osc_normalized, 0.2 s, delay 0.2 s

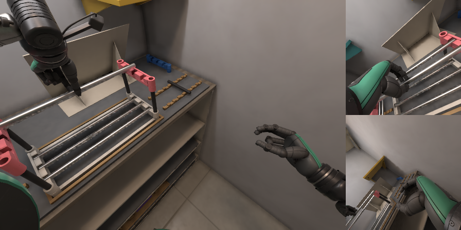R 411 -148 144, 8 100 0, 100 -8 0, 27, tips 15 26 124, 24 68 126, 6 68 126, -10 40 66, -21 40 59. L 383 381 236, 0 0 -100, -48 -88 0, 11, tips 15 -34 124, 24 -60 126, 6 -60 125, -10 -43 56, -22 -42 51. Base. Head 14 43. Camera 108 21 503, 66 18 -73, 25 -97 -2

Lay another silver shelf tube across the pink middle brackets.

[0.000, 0.000, 0.000, 0.000, 0.000, 0.000, 0.43, 0.000, 0.000, 0.000, 0.000, 0.000, 0.000, 0.000, 0.000, 0.000, 0.000, 0.000, 0.000, 0.000, 0.000, 0.000, 0.005, -0.003, -0.040, 0.003, 0.008, -0.004, 1.00, 0.000, 0.000, 0.000, 0.000, 0.000, 0.000, 0.000, 0.000, 0.000, 0.000, 0.000, 0.000, 0.000, 0.000, 0.000, 0.000, 0.000, 0.000, 0.000, 0.000]
